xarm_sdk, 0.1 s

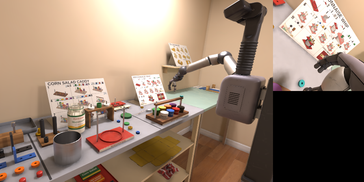R 594 -265 1040, -2 -6 -100, 96 -26 0, 44, tips 12 11 105, 20 68 106, 6 68 105, -8 34 55. Base. Camera -135 873 1317, 70 -68 -23, -68 -73 6
arm.set_servo_cartesian([593.7, -264.7, 1040.3, -180.0, 3.5, 74.7])
arm.set_gripper_position(469)
arm.move_thumb(12.0, 10.8, 104.8)
arm.move_index(20.2, 67.9, 105.5)
arm.move_middle(5.6, 67.9, 105.3)
arm.move_ring(-8.1, 33.6, 55.4)
base.move(0.0, 0.0, 0.0)

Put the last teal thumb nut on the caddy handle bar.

arm.set_servo_cartesian([631.7, -264.5, 1013.2, -181.2, 1.8, 65.2])
arm.set_gripper_position(474)
arm.move_thumb(11.4, 10.7, 104.8)
arm.move_index(20.2, 67.8, 105.5)
arm.move_middle(5.5, 67.9, 105.2)
arm.move_ring(-8.2, 33.8, 55.2)
base.move(0.0, -0.1, 0.0)
